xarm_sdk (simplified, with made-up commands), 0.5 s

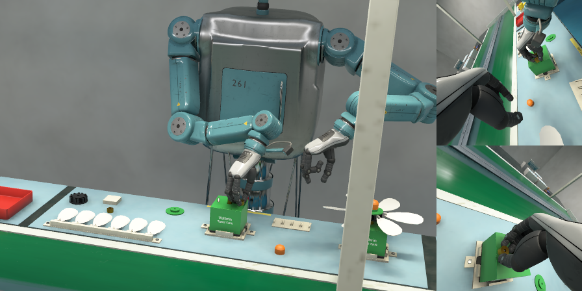R 372 27 100, 0 0 -100, 83 -55 0, 11, tips 14 33 124, 24 60 125, 6 58 124. L 407 232 204, 1 0 -100, -47 88 0, 16, tips 15 -25 124, 16 -68 125, 7 -44 74. Base. Camera 2046 339 810, -93 -21 -31, -24 97 5
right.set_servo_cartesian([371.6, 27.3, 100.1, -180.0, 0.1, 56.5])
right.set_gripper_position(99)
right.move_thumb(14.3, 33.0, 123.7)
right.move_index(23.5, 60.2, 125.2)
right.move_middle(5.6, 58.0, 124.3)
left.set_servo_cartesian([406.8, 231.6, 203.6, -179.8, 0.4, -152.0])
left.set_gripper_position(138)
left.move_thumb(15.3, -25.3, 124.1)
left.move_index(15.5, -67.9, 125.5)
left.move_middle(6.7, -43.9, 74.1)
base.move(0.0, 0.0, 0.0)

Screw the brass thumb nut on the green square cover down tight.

right.set_servo_cartesian([373.4, 28.1, 102.1, -180.0, 0.1, 90.4])
right.set_gripper_position(150)
right.move_thumb(14.2, 30.1, 124.2)
right.move_index(23.4, 62.7, 125.3)
right.move_middle(5.5, 60.7, 124.6)
left.set_servo_cartesian([406.9, 231.5, 203.5, -179.8, 0.4, -152.0])
left.set_gripper_position(132)
left.move_thumb(15.2, -25.4, 124.0)
left.move_index(15.5, -67.7, 125.5)
left.move_middle(6.6, -44.0, 74.2)
